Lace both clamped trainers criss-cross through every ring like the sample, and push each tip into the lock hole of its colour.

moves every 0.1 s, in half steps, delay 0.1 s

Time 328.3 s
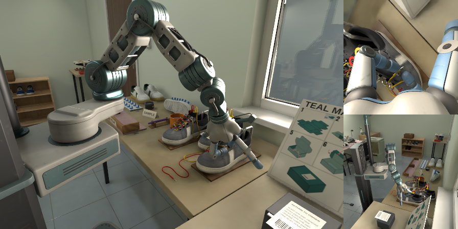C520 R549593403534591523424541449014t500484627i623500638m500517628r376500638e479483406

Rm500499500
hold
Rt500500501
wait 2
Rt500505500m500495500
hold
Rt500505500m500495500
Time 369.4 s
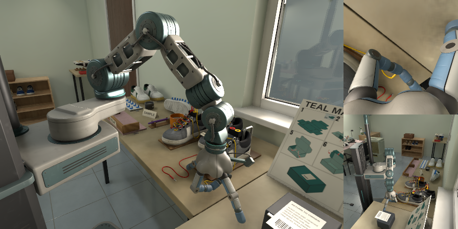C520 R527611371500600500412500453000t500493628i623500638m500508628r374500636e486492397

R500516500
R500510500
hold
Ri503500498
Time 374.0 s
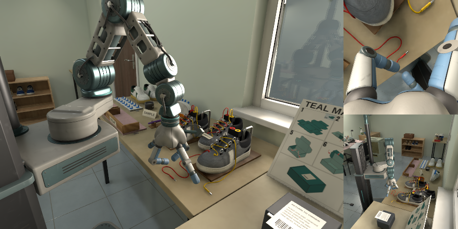C520 R495601393500600500420500440013t500484628i629500633m500516627r371500633e460475412

R502566496i502500498r498500498
R502558499
R502542499
R500526500
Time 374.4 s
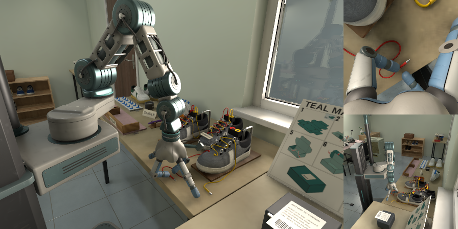C520 R495614392500600500420500440013t500484628i630500632m500516627r369500631e468482408

R500516500
R500512500
hold
hold
R498510501498500501500
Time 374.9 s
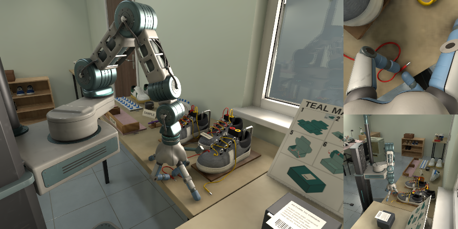C520 R496616392500600500420500440012t500485627i632500629m500516627r368500629e470485406

hold
Rt500499501
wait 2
Rt500504501i492500509m500496501r508500509
hold
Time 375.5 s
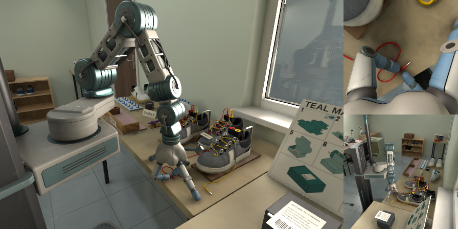C520 R496616392500600500420500440012t500485627i632500629m500516626r368500629e470485407

Rt500504501m500496501
R498510501t500505500m500495500
Rt500505500m500495500
Rt500505500m500495500
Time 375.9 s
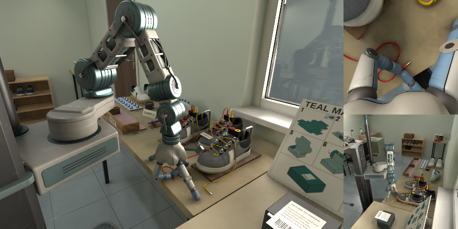C520 R496616392500600500420500440001t500491627i632500630m500510627r368500630e470484407

Rt500499500m500500499
Rt500501498m500498497
R498508501
R498502501
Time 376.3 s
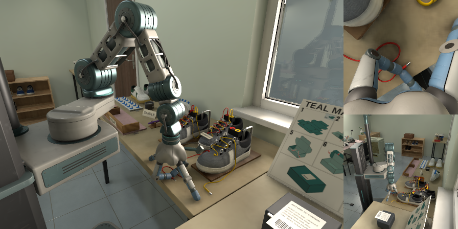C520 R496615392500600500420500440000t500492627i631500630m500509626r368500630e470484407

R498488501t500502499m500497499
R498470501m500497498
R503448503502500499500i493500507m500496498r507500507
R514430504503500497500t500503498i493500507m500496497r507500507
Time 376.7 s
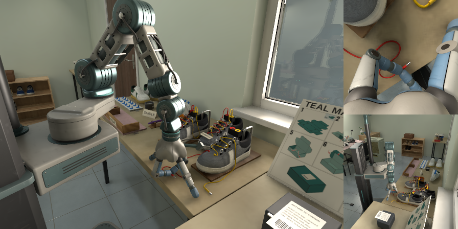C520 R495612392500600500420500440000t500492627i626500636m500509627r374500636e468482408

R535422510506498495500t500503497i493500506m500495496r507500507
R565424518511498488500t500504497i492500506r508500506
R586430525516496484500t500504496i494500505m500494495r506500505
R594436528517496483500i493500505r505500504
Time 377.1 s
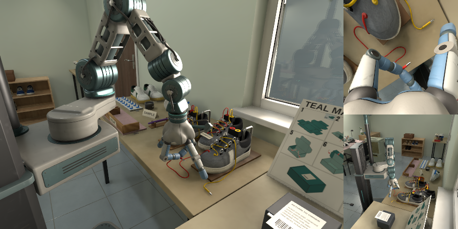C520 R506595395507600505421509439000t500493627i616500645m500509627r383500645e462474412

R594454534517492483500t500505496i493500505m500493494r507500505
R589480540519488482500r504500503e528518487
R579504541517486483500t500505495i494500504m500492493r503500502e536528483
R563520538514486486500i494500503r503500502
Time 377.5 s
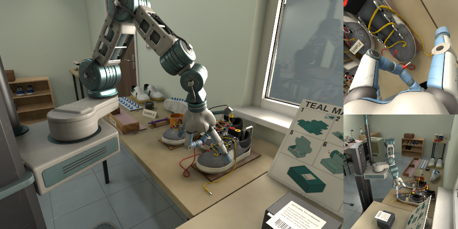C520 R525587403518597519428526436000t500493627i609500650m500509627r389500649e465474412

R547530528509488489500
R530534517504490492500i496500502r503500502
R516528507499492496500i494500503r503500502
R508518504i493500503
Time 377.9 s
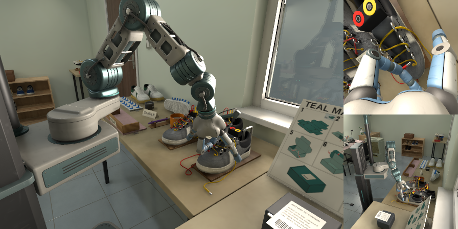C520 R534593409522594525435533431000t500493627i604500653m500509627r392500651e473479409

R506510500
R503506500
hold
R500500500
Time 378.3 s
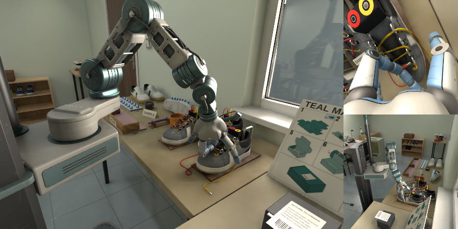C520 R535595409522594525436533431000t500493627i597500655m500509627r394500652e475481409

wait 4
R503500497503504500500
R509500495504508502500
R514500491505514503500
R516500491505518503500
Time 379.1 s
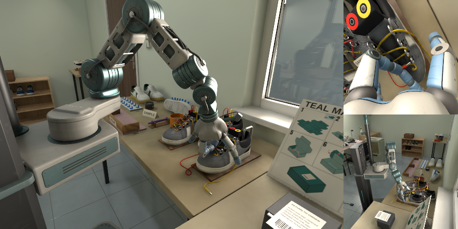C520 R536595408522594525434534433000t500493627i597500656m500509627r394500652e476482408

R517500489505520503500
R517500489505520503500
R512500490505518503500
R509502492504514502500
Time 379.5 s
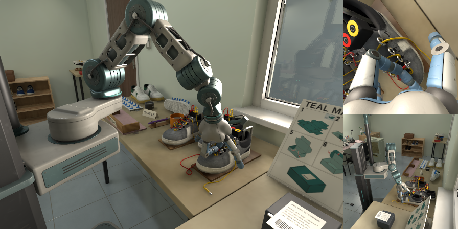C520 R540595406523594526424534445000t500493627i597500656m500509627r394500652e478483406

R505500496503508500500
hold
hold
hold
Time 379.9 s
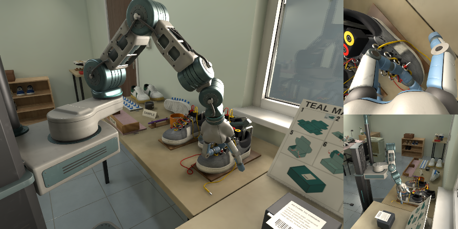C520 R541595405524593527420535451000t500493627i597500656m500509627r394500652e479483405

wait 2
Rt500503497m500496496
Rt500500499m500501500
Rt500498500m500502500
Rt500495500m500504500
Rt500491500i508500496m500508500r495500497
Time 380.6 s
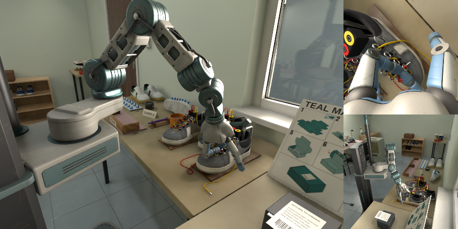C520 R541595405524593527420535451000t500492627i597500656m500510627r394500652e479483405

Rt500491500i517500491m500506500r491500493
Rt500492500i516500491r488500491
Rt500495501i517500489r490500492
R499496498i512500490r491500492
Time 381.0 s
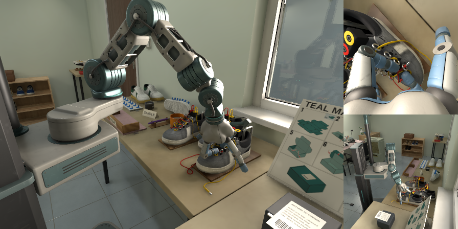C520 R541595405524593527420535451015t500482626i612500648m500516627r385500646e479483405

R496488495t500499501i509500492
R494480492t500500501r495500496
R492476491t500501500i503500497
R498482486498500494500t500503500
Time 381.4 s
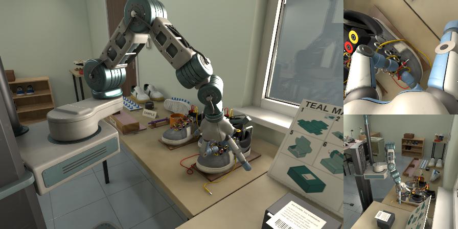C520 R540592404524593526420535451017t500480628i623500639m500516627r377500639e477481405

R509496479496500485500
R516508482494500484500
R517518489495500488500t500501500
R514524498499500493500
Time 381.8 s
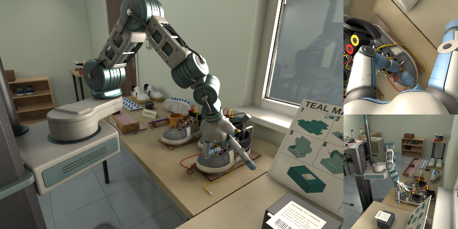C520 R542591400533592524424540449014t500483628i624500638m500516627r376500638e475480404

R511524504
R508520504499500498500
R505514503
R503508503
